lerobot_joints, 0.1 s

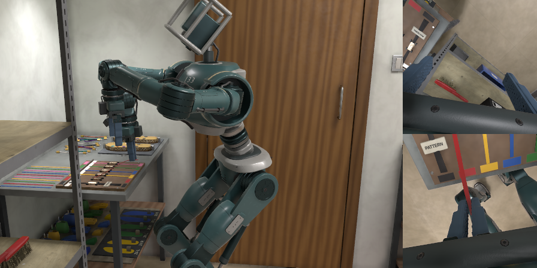R joints 100 18 -104 115 -82 73 -58, 321 -5 105, -8 4 -100, -45 -89 0, 7. L joints 101 44 -84 113 -77 100 -110, 401 162 231, 0 0 -100, 0 100 0, 110. Torso joints 266. Base. Camera 582 1465 582, -33 -91 -26, -94 34 0
{"right_j1.pos": 99.6, "right_j2.pos": 18.0, "right_j3.pos": -104.0, "right_j4.pos": 115.4, "right_j5.pos": -81.7, "right_j6.pos": 73.3, "right_j7.pos": -58.4, "right_grip.pos": 7, "left_j1.pos": 100.9, "left_j2.pos": 44.4, "left_j3.pos": -83.6, "left_j4.pos": 112.6, "left_j5.pos": -77.3, "left_j6.pos": 99.8, "left_j7.pos": -110.2, "left_grip.pos": 100, "t1.pos": 265.7, "forward.pos": 0.0, "left.pos": 0.0, "turn_left.pos": 0.0}

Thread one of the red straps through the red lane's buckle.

{"right_j1.pos": 95.5, "right_j2.pos": 16.2, "right_j3.pos": -107.1, "right_j4.pos": 115.4, "right_j5.pos": -84.0, "right_j6.pos": 68.5, "right_j7.pos": -57.4, "right_grip.pos": 7, "left_j1.pos": 100.9, "left_j2.pos": 44.4, "left_j3.pos": -83.7, "left_j4.pos": 112.7, "left_j5.pos": -77.3, "left_j6.pos": 99.7, "left_j7.pos": -110.2, "left_grip.pos": 100, "t1.pos": 266.1, "forward.pos": 0.1, "left.pos": 0.1, "turn_left.pos": 0.0}
